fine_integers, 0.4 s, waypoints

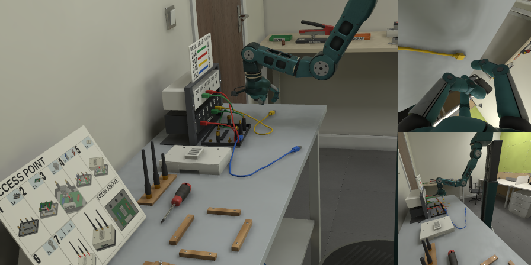R 500 41 863, 12 -66 -74, 13 -73 67, 35, tips 0 29 106, 21 12 152, -21 12 152. Base. Camera -857 1804 1556, 66 -67 -34, -73 -68 -8
49972,4143,86305,23939,2147,895,3470,0,2944,10642,2063,1191,15230,-2051,1184,15237,0,0,0

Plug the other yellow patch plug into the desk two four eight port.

50136,2778,80794,23992,2086,767,3463,0,2929,10640,2087,1178,15207,-2032,1204,15199,11,0,2
